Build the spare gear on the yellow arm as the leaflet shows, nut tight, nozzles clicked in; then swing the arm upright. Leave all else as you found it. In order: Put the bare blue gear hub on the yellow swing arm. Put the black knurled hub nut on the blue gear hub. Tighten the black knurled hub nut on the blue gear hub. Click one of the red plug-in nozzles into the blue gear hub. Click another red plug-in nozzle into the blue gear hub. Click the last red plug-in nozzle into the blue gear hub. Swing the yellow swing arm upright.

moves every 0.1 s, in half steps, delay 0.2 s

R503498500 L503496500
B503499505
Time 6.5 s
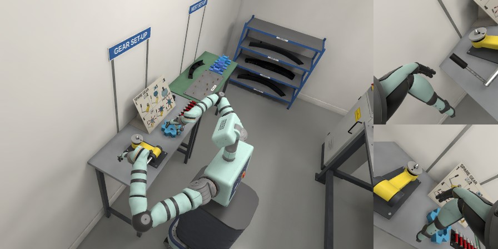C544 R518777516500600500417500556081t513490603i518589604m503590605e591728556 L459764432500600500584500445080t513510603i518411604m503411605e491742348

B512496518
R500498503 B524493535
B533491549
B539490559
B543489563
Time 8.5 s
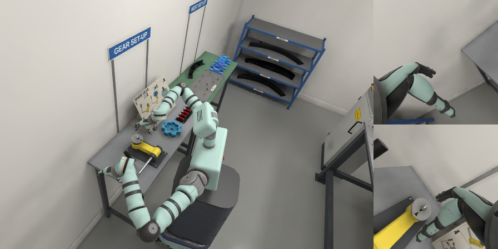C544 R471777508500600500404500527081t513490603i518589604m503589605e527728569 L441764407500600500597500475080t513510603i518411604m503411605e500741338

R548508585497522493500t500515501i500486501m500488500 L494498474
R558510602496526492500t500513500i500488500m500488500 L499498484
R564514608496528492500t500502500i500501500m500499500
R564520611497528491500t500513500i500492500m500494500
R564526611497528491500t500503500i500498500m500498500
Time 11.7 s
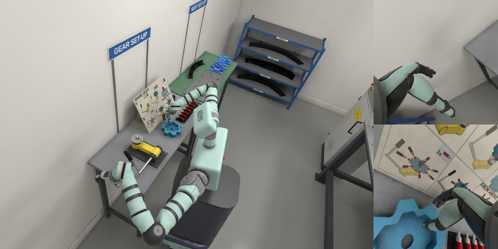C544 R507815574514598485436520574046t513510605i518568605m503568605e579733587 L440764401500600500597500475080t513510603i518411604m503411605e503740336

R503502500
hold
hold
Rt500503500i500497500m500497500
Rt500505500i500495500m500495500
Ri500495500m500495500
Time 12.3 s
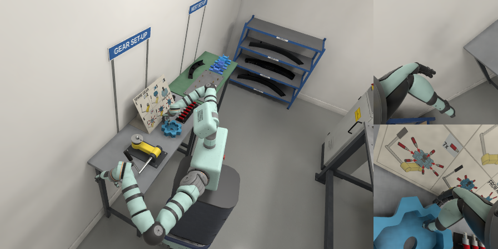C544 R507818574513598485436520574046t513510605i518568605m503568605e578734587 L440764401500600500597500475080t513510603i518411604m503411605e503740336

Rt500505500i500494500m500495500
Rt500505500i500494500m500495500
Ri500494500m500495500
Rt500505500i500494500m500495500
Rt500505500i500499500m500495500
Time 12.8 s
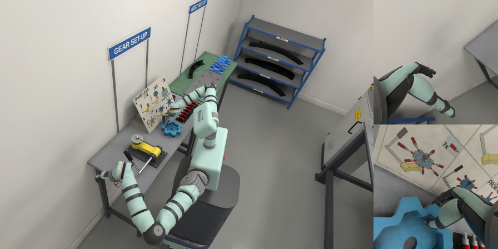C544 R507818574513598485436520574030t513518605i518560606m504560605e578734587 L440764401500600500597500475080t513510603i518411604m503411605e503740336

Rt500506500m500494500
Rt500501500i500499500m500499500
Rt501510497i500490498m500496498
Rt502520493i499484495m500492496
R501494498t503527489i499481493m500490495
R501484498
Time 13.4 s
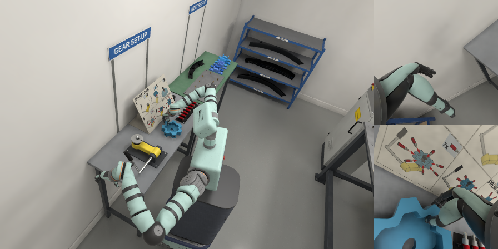C544 R507818574513598485436520574022t513522605i518556606m503557606e578734587 L440764401500600500597500475080t513510603i518411604m503411605e503740336

R501470498t503527490m500491497
R500450497
R491434491498500499500
R473434476496500495500
R454440458493502493500
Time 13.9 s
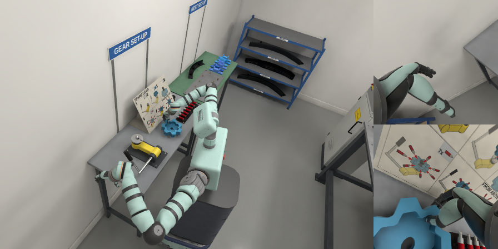C544 R507810574513598485436520575021t513522605i517555605m503555604e581730586 L440764401500600500597500475080t513510603i518411604m503411605e503740336

R437448447491502491500e426506502
R429452441492502490500
R429452438491502491500
R431452435492500494500
R434452434492500497500
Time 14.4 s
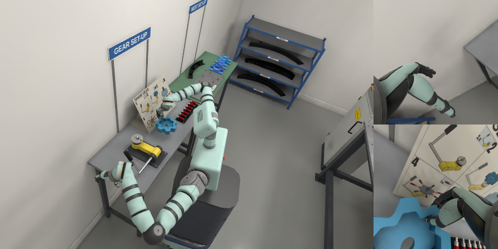C544 R491796561520596479439528574021t513522605i517555605m503555604e561732585 L440764401500600500597500475080t513510603i518411604m503411605e503740336

R435452435493500500500
R433454436t502528489m501493498
R431458435499498502500
R428462432502500504500
R428468432505502506500
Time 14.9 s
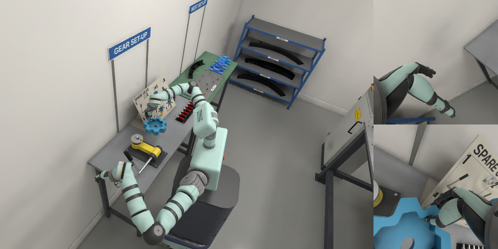C544 R472784542521594475440533573021t513522605i517555605m503555605e538730577 L440764401500600500597500475080t513510603i518411604m503411605e503740336

R429472434507504507500
R435478440508504506500
R450494453507504505500
R466514469504502505500
R483524486
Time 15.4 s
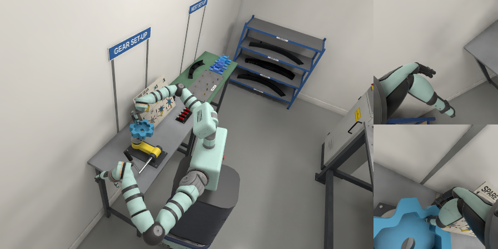C544 R454778526517596480440527576021t513522605i517555605m504555605e521727563 L440764401500600500597500475080t513510603i518411604m503411605e503740336

R497524498
R502512504
hold
hold
R504496501
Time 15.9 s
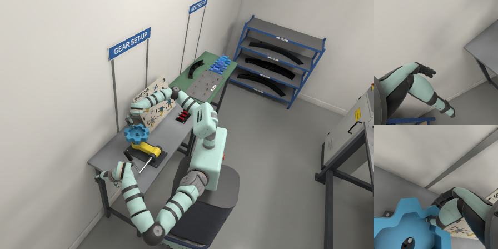C544 R448783521515597482440524577021t513522605i517555605m504555605e516730558 L440764401500600500597500475080t513510603i518411604m503411605e503740336

hold
R502500504500500497500
R501506506498498496500
R501512508498496496500
R501518508500496497500
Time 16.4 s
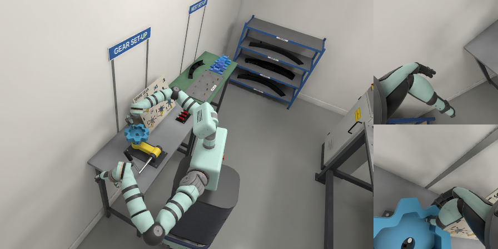C544 R448783522516597482440524577021t513522605i517555605m504555605e516730558 L440764401500600500597500475080t513510603i518411604m503411605e504740336

R502518504500498497500
R503514502
R503510502
R503508500
R503508500
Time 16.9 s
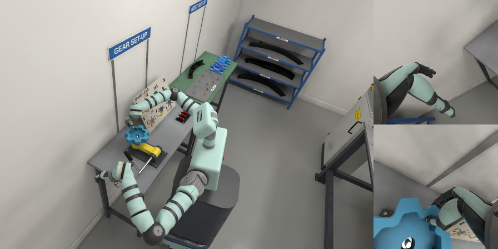C544 R448789523518597482439526575021t512522605i517555605m504555605e515733558 L440764401500600500597500475080t513510603i518411604m503411605e504740336

R504506501
R504504501
R504502501
R503500500
R503500500
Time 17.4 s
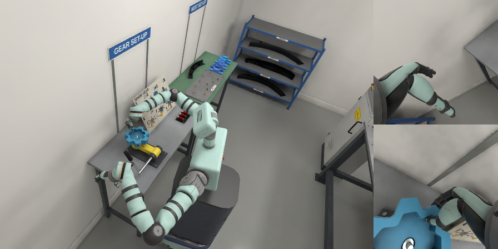C544 R448792523518597482439525575021t512522605i517555605m504555605e515735558 L440764401500600500597500475080t513510603i518411604m503411605e504740336

hold
hold
R502496501
hold
hold
hold
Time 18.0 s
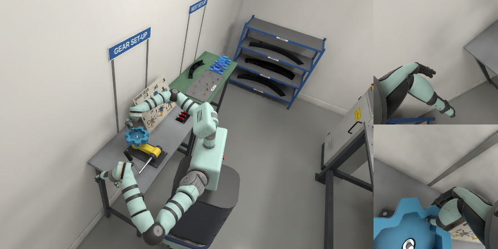C544 R448792523518597482439526575021t512522605i517555605m504555605e515735558 L440764401500600500597500475080t513510603i518411604m503411605e503740336

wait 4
R503498502500500500500t502520493i500488496m500495498
R504498501t501506499i500496500m500498500
R504500501t500499500i500501500m500501500
Rt500499500i500501500m500501500
Rt500499500i500502500m500502500
Rt500499500i500502500m500503500
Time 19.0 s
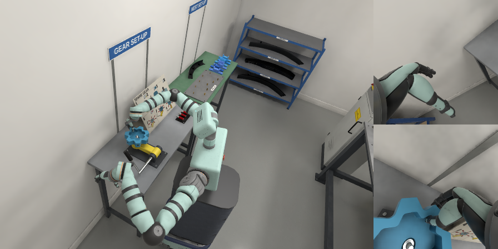C544 R448792523518597482439525575024t512520605i517557605m504556605e515735558 L440764401500600500597500475080t513510603i518411604m503411605e503740336

Rt500494500i500506500m500507500
Rt500488499i500512500m500511500
Ri500512500m500511500
Ri500507500
Rt501498500
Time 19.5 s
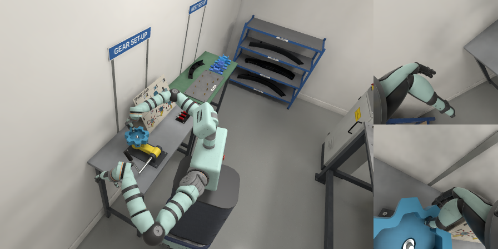C544 R448792523519597482439526575036t512514605i518563606m504563605e515735558 L440764401500600500597500475080t513510603i518411604m503411605e503740336

hold
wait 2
R503494500
R503480500
R503464502
R510448507
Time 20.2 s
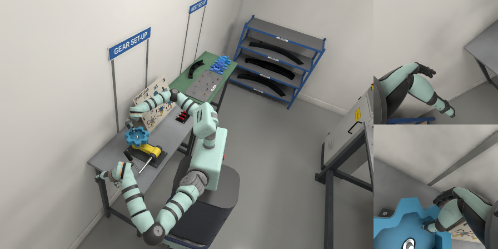C544 R448792523519597482439526575050t513508604i518570606m504571605e515735558 L440764401500600500597500475080t513510603i518411604m503411605e503740336

R520440517
R542452537502502501500
R563470556504502501500
R582482572504502501500
R592488581504504501500
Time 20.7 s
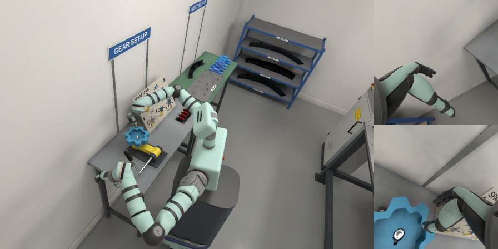C544 R455780528517597483440524576050t513508604i518570606m504571605e524726565 L440764401500600500597500475080t513510603i518411604m503411605e503740336

R594490585506506499500
R594490585506506499500
R590494587506508502500
R587500592505512503500
R585504596507514505500
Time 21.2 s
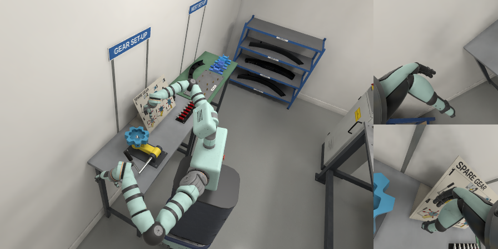C544 R479777551514598487443519580050t513508604i518570606m504571605e552723581 L440764401500600500597500475080t513510603i518411604m503411605e503740336

R582506596508516506500
R578508598509518509500
R574512600509520511500
R568514601511520512500
R566518602512520511500
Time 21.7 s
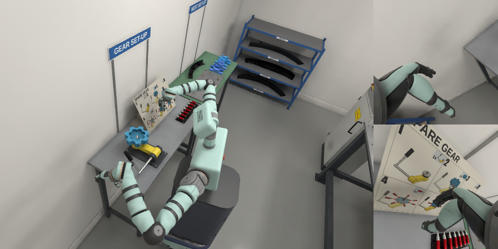C544 R500779578505600492454510588050t513508604i518570606m504571605e583725584 L440764401500600500597500475080t513510603i518411604m503411605e503740336

R559520604510520510500
R552522607509516509500
R545524610508512506500
R536526613508508503500
R525528615504500501500
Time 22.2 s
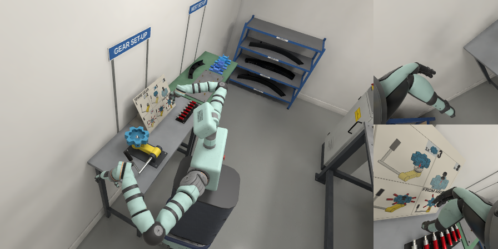C544 R514784605495600499468499595050t513508604i518570606m504571605e598724581 L440764401500600500597500475080t513510603i518411604m503411605e503740336

R512532616501496498500
R501534618501492496500
R494534613499488494500
R492538599499488494500
R493542580501490496500
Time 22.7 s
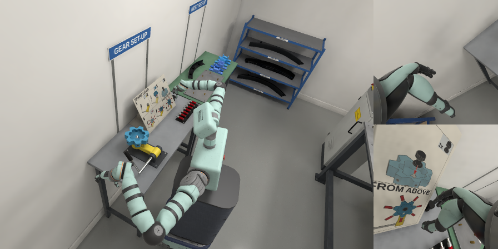C544 R520795641497600501467499594050t513508604i518570606m504571605e589728584 L440764401500600500597500475080t513510603i518411604m503411605e503740336

R495538545e446522511
R499530516503496500500
R499512502
hold
hold
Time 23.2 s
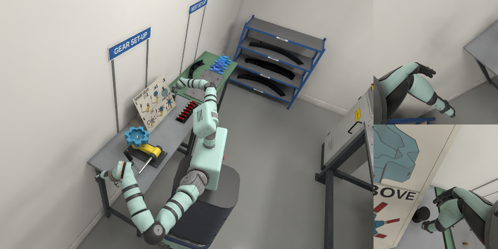C544 R519805656500600500461500592050t513508604i518570606m504571605e578732587 L440764402500600500597500475080t513510603i518411604m503411605e503740336

hold
hold
hold
R500496497
R501496496
hold
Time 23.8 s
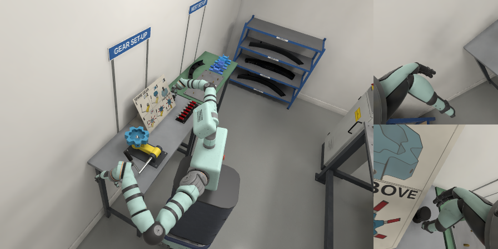C544 R518805655500600500460500592050t513508604i518570606m504571605e578733587 L440764401500600500597500475080t513510603i518411604m503411605e503740336

hold
R501498498
R499506502
R497516505
R497526505
R498534503
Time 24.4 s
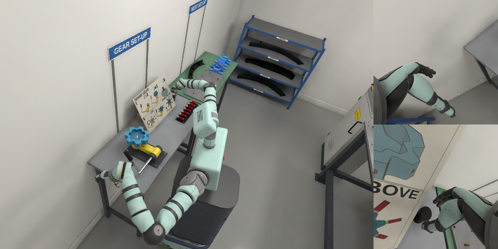C544 R518806655500600500460500592050t513508604i518570606m504571605e577733587 L440764401500600500597500475080t513510603i518411604m503411605e503740336

R500530500
R503522500
R502510497
R502500497
hold
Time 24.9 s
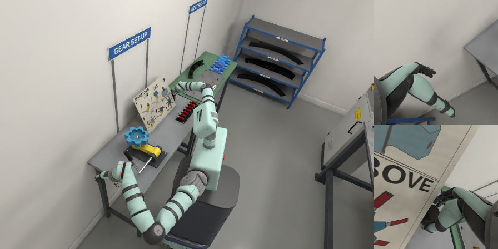C544 R517815657500600500460500592050t513508604i518570606m504571605e573737588 L440764401500600500597500475080t513510603i518411604m503411605e503740336

hold
Rt500504500i500498500m500497500
Rt500506500i500495500m500495500
Rm500495500
Rt500505500i500495500m500495500
Rt500504500i500495500m500495500
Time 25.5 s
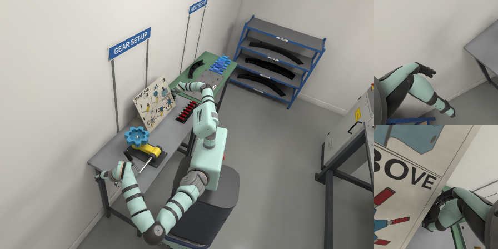C544 R517815657500600500460500592043t513512604i518567606m504567605e573737588 L440764401500600500597500475080t513510603i518411604m503411605e503740336

Rt500504500i500494500m500495500
Rt500504500i500494500m500495500
Rt500504500i500494500m500495500
Rt499500500i500498500m500499500
Rt500508499i500494499m500498499
Rt501517496i500490497m500496498
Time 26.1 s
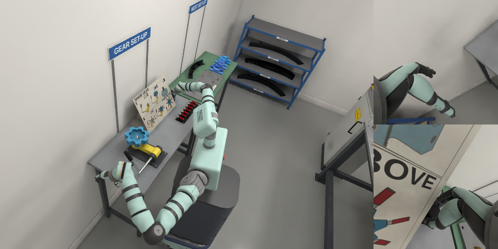C544 R517815657500600500460500592031t513516605i518560606m504560606e573737588 L440764401500600500597500475080t513510603i518411604m503411605e503740336

Rt502523494i500486496m500493498
R501494498t502521494i499487496
R506482499t502519495m500493498
R510464500t501515496i499489497m500494498
R517442490501496498500
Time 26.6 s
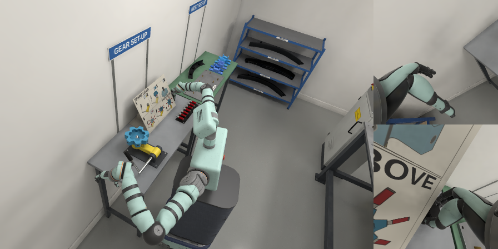C544 R517815657500600500460500592028t513518604i518558605m504560605e573737588 L440764401500600500597500475080t513510603i518411604m503411605e503740336

R523424477503492495500
R529420445509482491500t502517496
R531424414514472488500t502519495i499487496m500493498
R528426397516466487500t502521494i499486496
R522430391516464487500t502522494i499485496m500492498
